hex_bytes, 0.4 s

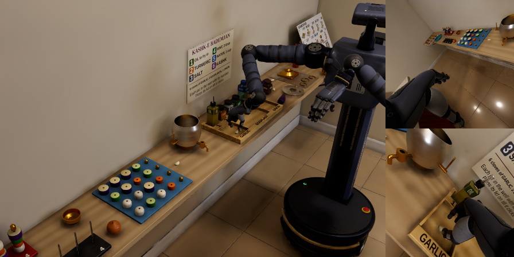R 233 1134 1824, 3 100 8, -90 0 43, 14, tips 15 26 124, 15 68 125, 7 43 74, -10 40 64, -21 39 58. L 525 825 1435, 0 100 0, 86 0 52, 96, tips 15 12 123, 21 -106 124, 4 -106 125, -13 -107 122, -28 -104 102. Base. Camera 1192, 1 53 85, 100 -1 0

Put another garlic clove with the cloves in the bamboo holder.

A15A064FE811805897D3A80080080080080080080080080080080080C7FA7FE81E800800800800800800000800800800800800800800800800800800800800800800800800800
